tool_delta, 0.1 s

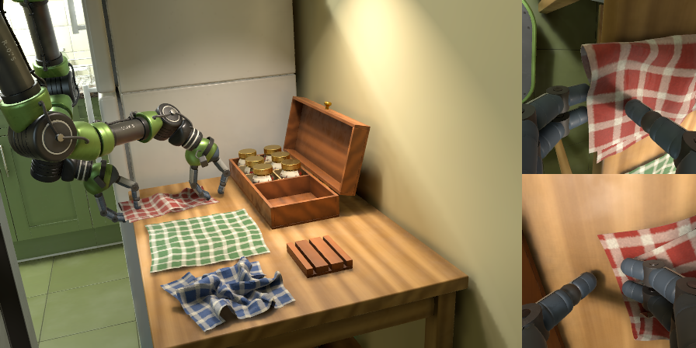R -165 501 1330, 17 99 4, -95 17 -25, 22, tips 0 -20 145, 12 19 146, -12 19 147. L -384 514 1263, 47 87 15, 83 -50 25, 30, tips 0 23 144, 12 -24 146, -12 -24 146. Base. Camera 522, -2 33 94, 100 7 0

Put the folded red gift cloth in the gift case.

R500500501500500500501t500500501i500500501m500500500 L500509502500500500499t500498500i500503499m500503499
